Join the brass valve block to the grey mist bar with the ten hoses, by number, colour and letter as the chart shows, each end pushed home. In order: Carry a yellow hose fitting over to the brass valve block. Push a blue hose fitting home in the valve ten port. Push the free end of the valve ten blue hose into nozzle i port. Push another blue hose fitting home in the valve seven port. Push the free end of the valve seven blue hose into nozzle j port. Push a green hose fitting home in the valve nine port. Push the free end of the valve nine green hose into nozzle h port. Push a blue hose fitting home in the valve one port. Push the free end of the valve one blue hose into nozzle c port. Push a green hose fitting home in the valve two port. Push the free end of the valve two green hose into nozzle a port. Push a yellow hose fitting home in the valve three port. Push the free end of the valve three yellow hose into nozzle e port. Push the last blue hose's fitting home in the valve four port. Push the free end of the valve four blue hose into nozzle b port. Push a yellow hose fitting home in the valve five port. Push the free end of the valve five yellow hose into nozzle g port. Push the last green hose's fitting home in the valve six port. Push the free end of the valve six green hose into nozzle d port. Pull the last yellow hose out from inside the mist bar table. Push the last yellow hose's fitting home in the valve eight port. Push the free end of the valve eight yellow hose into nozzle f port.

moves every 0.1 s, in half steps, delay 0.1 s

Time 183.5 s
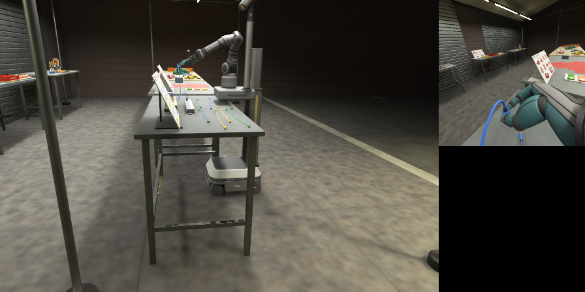C518 R414533836431565466456500590002t513529604i517549606m506538553e531472835

R488582340496462497500
R488582340498462498500t506520492
R490582341498462498500i503481491
R490584341498462498500
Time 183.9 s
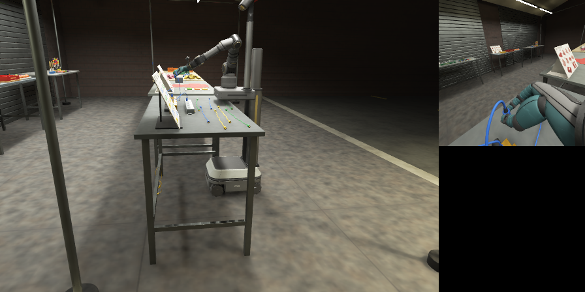C518 R413543814439565455441501581002t512528604i513548605m506538553e527479822

R489588345498464498500
R489598359498468498500
R490606379498474500500
R492604418498482500500
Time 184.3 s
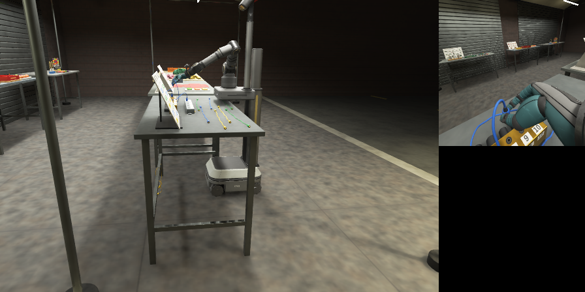C518 R412559787450565443426502567002t514528604i514549605m506538553e524491810

R495592453
R497568481
R499546496
R498524500t501514495i501486495m500500499
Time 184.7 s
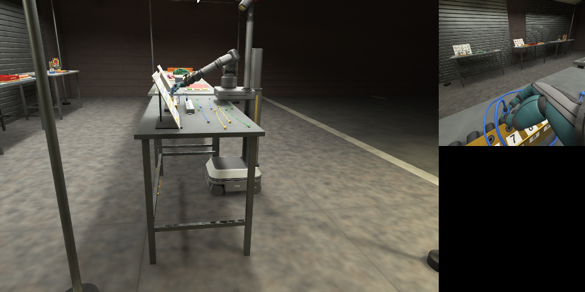C518 R411573778453565440422502563002t514528604i514549605m506538553e523506801

Rt501509497i500491497
hold
hold
hold
R497504504499500504500
